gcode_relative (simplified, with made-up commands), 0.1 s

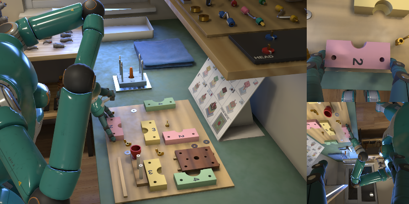R 302 -243 332, 8 76 -64, -100 10 -1, 126, tips 0 -75 146, 12 74 147, -12 74 147. L 399 22 28, 43 -3 -90, -7 -100 0, 126, tips 0 73 145, 12 -72 147, -12 -73 146. Base. Camera 255 -1190 877, 22 83 -52, 97 -25 0

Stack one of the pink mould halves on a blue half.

T2 G91 G1 X0.0 Y-0.4 Z1.1 A0.0 B0.0 C0.0 S110.0
T2 M100 (thumb) 0.0 -9.4 0.1
T2 M100 (index) 0.0 8.1 0.6
T2 M100 (middle) 0.0 8.6 0.6
